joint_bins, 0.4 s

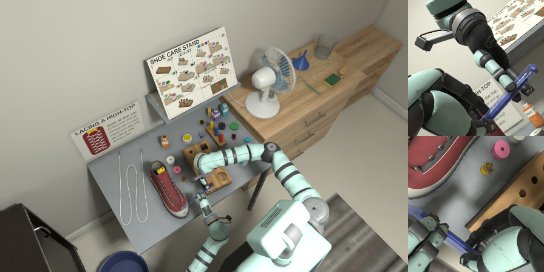R joints 88 36 -73 85 125 -112 113, 474 -49 148, -65 7 -76, 74 -19 -65, 4, tips 13 32 104, 18 48 105, 3 49 105. L joints 29 21 -59 116 -37 -79 104, 472 0 143, 82 -18 -54, -55 -3 -83, 5, tips 15 -27 104, 19 -46 105, 5 -45 105. Torso joints 233. Base. Camera 42 364 1505, 42 -36 -83, -62 -78 3

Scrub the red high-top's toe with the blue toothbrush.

110 128 125 149 98 143 138 0 128 128 128 128 128 128 128 128 128 113 130 114 110 88 133 160 0 128 128 128 128 128 128 128 128 128 128 128 128 128
